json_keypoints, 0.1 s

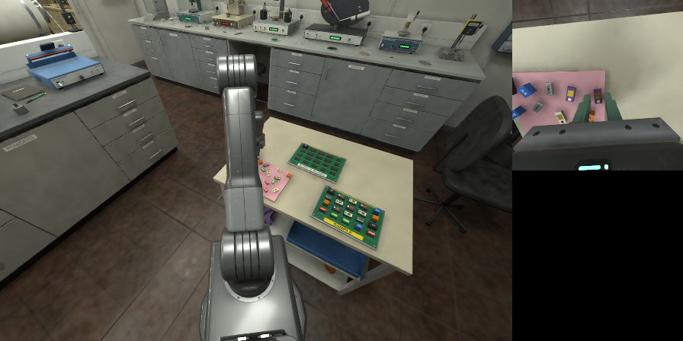R 635 -74 39, 0 0 -100, 82 -57 0, 26. Base. Camera -89 -7 737, 66 -6 -75, -9 -100 0
{"arm": {"points": [635.6, -74.2, 158.6, 616.6, -61.3, 38.7, 654.1, -87.4, 38.6]}, "base": [0.0, 0.0, 0.000]}

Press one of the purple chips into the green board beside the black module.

{"arm": {"points": [635.2, -74.2, 150.4, 616.4, -61.3, 30.4, 653.8, -87.4, 30.4]}, "base": [-0.1, -0.1, 0.000]}
